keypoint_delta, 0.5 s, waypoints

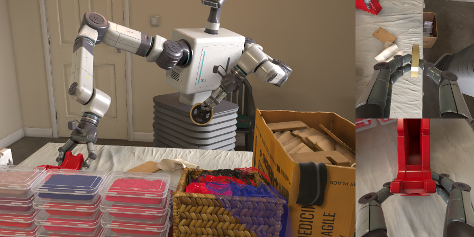R -334 455 997, -25 78 -57, -92 0 40, 61, tips 0 -40 145, 12 38 146, -12 38 146. L 113 304 1235, -67 74 7, 10 0 99, 11, tips 0 15 145, 12 -13 146, -12 -13 147. Camera 504, 0 28 96, 100 -1 0

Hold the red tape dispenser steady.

R485499645577500534595499446t500531491i500474494m500474494 L500500500500499489502499512t500482492i500514494m500515493
